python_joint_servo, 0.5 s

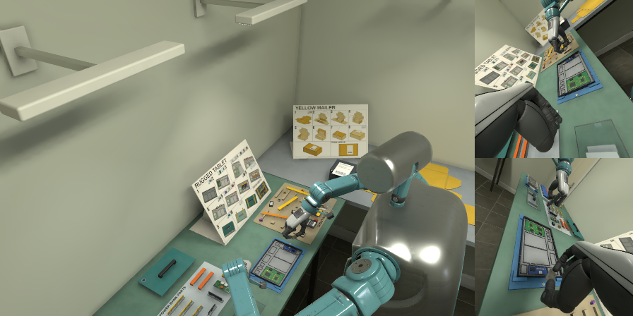R joints 48 46 -60 124 48 -61 15, 418 -97 49, 3 4 -100, 60 80 5, 10, tips 17 29 106, 18 64 108, 6 45 63. L joints 62 63 -66 110 88 -53 -26, 457 220 71, 0 0 -100, -43 90 -1, 0, tips 21 -44 80, 18 -48 125, 6 -43 74. Torso joints 292. Base. Camera 14 922 1145, 46 -70 -55, -84 -54 -2
right.servo_j([0.845, 0.807, -1.054, 2.166, 0.842, -1.059, 0.256])
right.gripper.move(0.010)
right.move_thumb(0.017, 0.029, 0.106)
right.move_index(0.018, 0.064, 0.108)
right.move_middle(0.006, 0.045, 0.063)
left.servo_j([1.091, 1.095, -1.157, 1.921, 1.533, -0.923, -0.450])
left.gripper.move(0.000)
left.move_thumb(0.021, -0.044, 0.080)
left.move_index(0.018, -0.048, 0.125)
left.move_middle(0.006, -0.043, 0.074)
torso.move(0.292)
base.move(0.000, 0.000, 0.000)

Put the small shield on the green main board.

right.servo_j([1.015, 0.387, -1.217, 1.851, 1.052, -1.077, -0.132])
right.gripper.move(0.000)
right.move_thumb(0.017, 0.033, 0.104)
right.move_index(0.019, 0.057, 0.105)
left.servo_j([1.091, 1.093, -1.158, 1.921, 1.530, -0.924, -0.448])
left.move_thumb(0.021, -0.044, 0.081)
left.move_index(0.017, -0.048, 0.124)
